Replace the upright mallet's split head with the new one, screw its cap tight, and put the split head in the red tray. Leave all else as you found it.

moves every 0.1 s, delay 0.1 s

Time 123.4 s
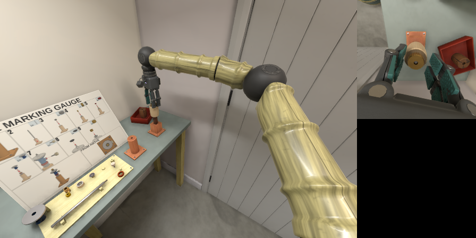C534 R462588410500600500428500569050e565540348

R500500500500449499500
R499500500501449499500
R499500499501448499500
R500500499500449499500
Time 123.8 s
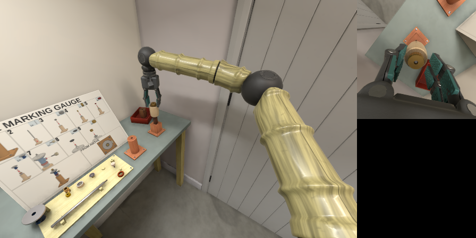C534 R462588410500600500400500498050e565544350

R500500500500451500500
R500500500500455500500
R500499500500467499500
R500500500500480499500
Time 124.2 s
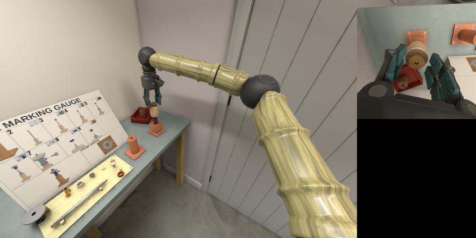C534 R462588410500600500425500434050e566548351

R499501500500490500500
hold
hold
hold
hold
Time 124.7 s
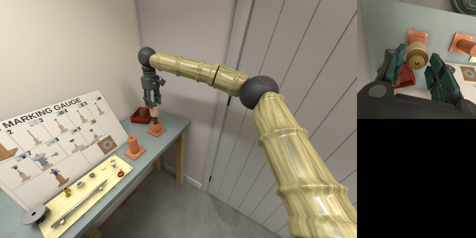C534 R462588410500600500435500424050e565549351

hold
R501499499500500500460
R501498498500500500460
R500498499500500500460
R500499500500501500464
